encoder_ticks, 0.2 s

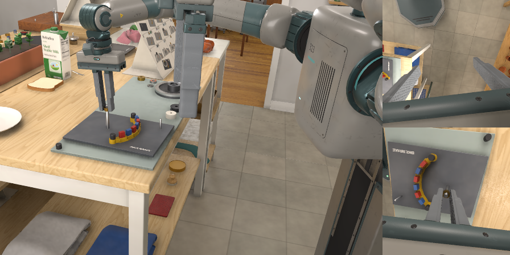R joints 95 42 -96 91 -82 89 -21, 637 -263 95, -8 3 -100, 93 -35 -9, 17. L joints 132 48 -100 116 124 -98 68, 459 243 353, 0 0 -100, 0 100 0, 128. Torso joints 711. Base. Camera 514 784 565, -12 -88 -45, -99 9 7
3127,2527,952,3089,1114,3058,1813,17,3554,2598,909,3367,3464,937,2816,128,711,0,0,2048

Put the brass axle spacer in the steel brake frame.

3128,2535,949,3115,1093,3044,1832,0,3555,2598,909,3367,3465,937,2816,128,711,0,0,2048
